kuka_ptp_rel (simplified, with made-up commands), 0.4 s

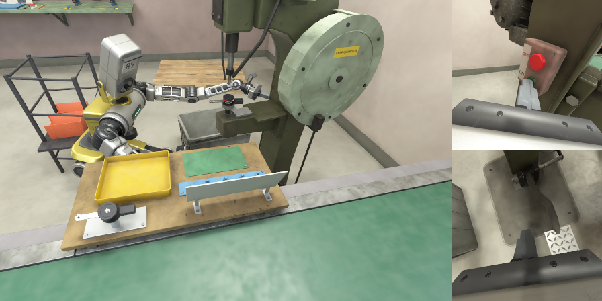R joints 57 21 -93 101 -151 72 73, 430 -2 397, 45 13 -88, 28 -96 1, 0. L joints 78 17 -30 40 -121 35 -22, 802 220 810, 93 -32 -17, -32 -95 0, 0. Torso joints 38. Base. Camera 597 -984 1426, -2 76 -65, 100 6 4

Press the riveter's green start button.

R: PTP_REL {A1 -4.09, A2 5.79, A3 -4.02, A4 -7.17, A5 -1.19, A6 -13.06, A7 -3.61}
R: GRIP(0.2)
L: PTP_REL {A1 -0.30, A2 2.65, A3 0.45, A4 3.51, A5 0.19, A6 2.56, A7 1.20}
SET_base({forward 0.1, left 0.0, turn_left -0.01})
